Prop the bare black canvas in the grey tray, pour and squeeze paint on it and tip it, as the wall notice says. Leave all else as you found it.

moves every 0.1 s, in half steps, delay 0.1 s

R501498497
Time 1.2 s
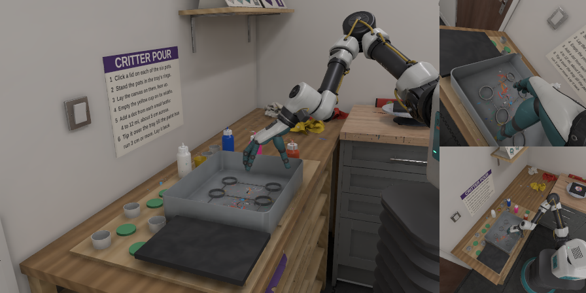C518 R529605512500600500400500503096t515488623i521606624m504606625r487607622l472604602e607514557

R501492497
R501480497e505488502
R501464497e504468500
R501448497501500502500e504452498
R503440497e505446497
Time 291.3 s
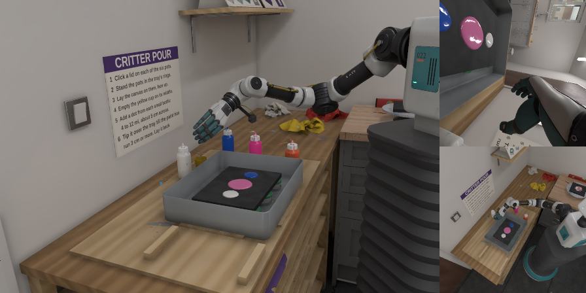C518 R478593556418557496504500400072t515503624i521590625m504591625r488591621l473591609e592574596

B501503494
B503509483
R502496495 B505516471
B508522460
B510527450
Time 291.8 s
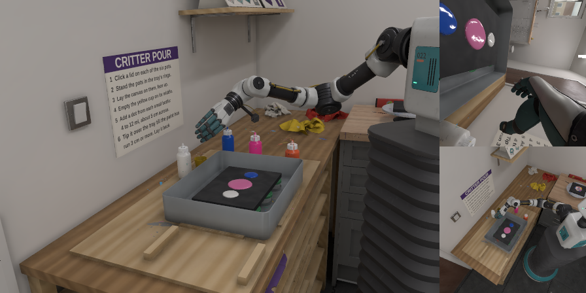C518 R481593561418557500500500400072t515503624i521590625m504591625r488591621l473591609e597574595

B512532440
B514535433
B515538428
B516540424
B516541422
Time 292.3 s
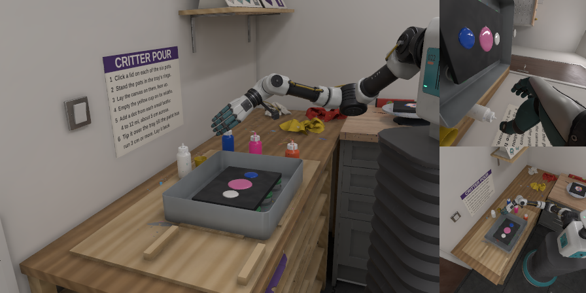C518 R500592579421557521474500403072t515503624i521590625m504591625r488591621l473591609e622574581

B517541422
B516539425
B515537429
B513534435
B511530443
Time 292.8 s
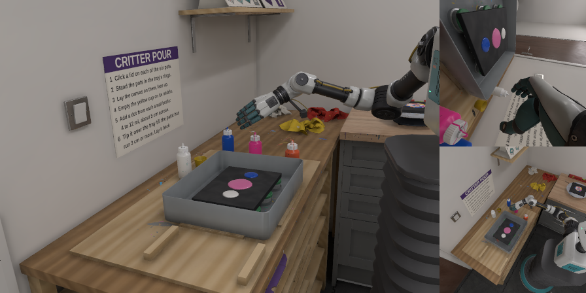C518 R522592592429557541451500413072t515503624i521590625m504591625r488591621l473591609e640574566

B509525452
B507519463
B505514474
B503507486
hold
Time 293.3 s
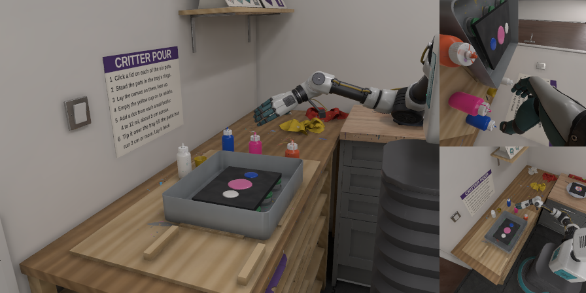C518 R538592598436557552437500422072t515503624i521590625m504591625r488591621l473591609e650574552

hold
hold
hold
hold
hold
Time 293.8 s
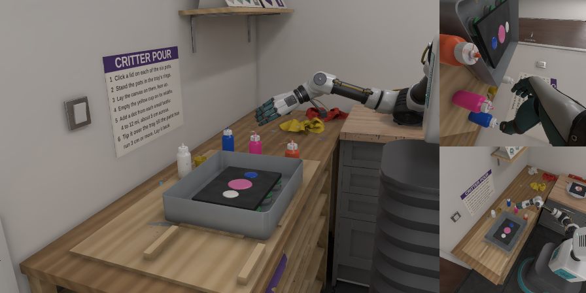C518 R539593599437557552436500423072t515503624i521590625m504591625r488591621l473591609e650574552

hold
hold
hold
hold
hold
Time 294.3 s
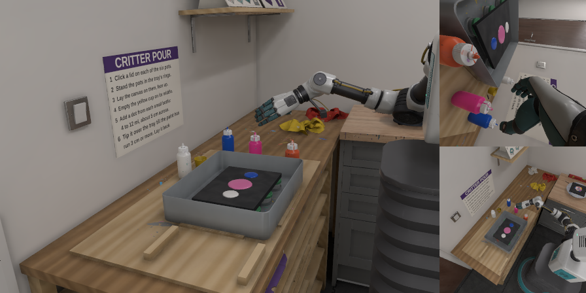C518 R539593599437557552436500423072t515503624i521590625m504591625r488591621l473591609e650574552

R499528498
R500564500
R499598503
R499610503
R499596503
